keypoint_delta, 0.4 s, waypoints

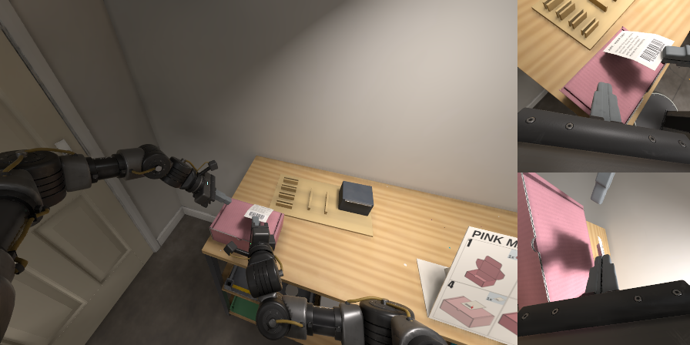R -11 589 407, -11 26 96, 10 -96 27, 0. L -112 592 495, 67 74 9, 14 0 -99, 0. Base. Camera 752, 0 68 73, 100 0 0

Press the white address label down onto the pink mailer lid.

R472499492503497501502506499 L500499500 B500500500
